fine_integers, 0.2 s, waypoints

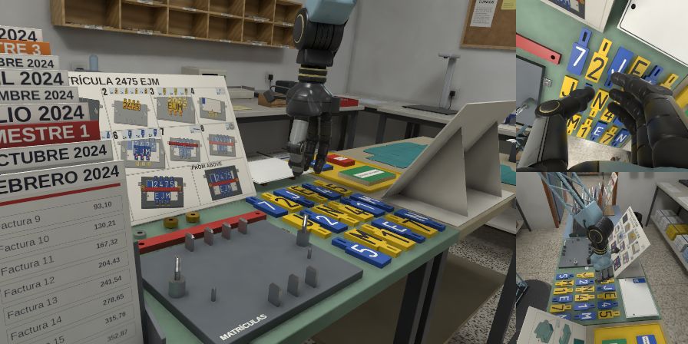R 791 -18 103, -1 0 -100, 58 -82 0, 23, tips 0 -24 176, 30 22 178, 0 22 178, -30 22 178. Base. Camera 97 511 335, 82 -49 -29, -49 -87 9
79143,-1848,10331,29942,9490,-124,2338,0,-2436,17597,3034,2236,17788,0,2231,17786,-3034,2233,17787,0,0,0

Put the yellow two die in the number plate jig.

80129,-41,7312,30933,5224,-13,2411,0,-2478,17610,3034,2217,17771,0,2217,17771,-3034,2217,17771,-2,0,0
